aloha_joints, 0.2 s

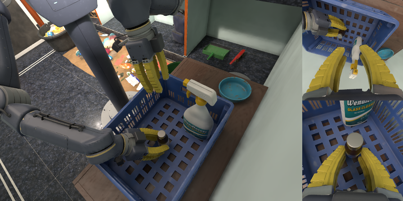R joints 59 27 -69 61 114 -59 -38, 756 -105 41, 23 66 -72, 94 -33 0, 36. L joints 69 6 -56 85 100 -137 -38, 686 -21 251, 30 -4 -95, -48 86 -19, 40. Camera 956 -206 629, -51 28 -81, 65 75 -15
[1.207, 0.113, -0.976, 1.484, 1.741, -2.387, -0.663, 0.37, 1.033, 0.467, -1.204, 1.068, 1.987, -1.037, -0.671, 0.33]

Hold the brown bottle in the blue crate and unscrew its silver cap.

[1.198, 0.107, -0.974, 1.472, 1.717, -2.375, -0.672, 0.36, 1.038, 0.472, -1.203, 1.087, 1.980, -1.040, -0.676, 0.24]
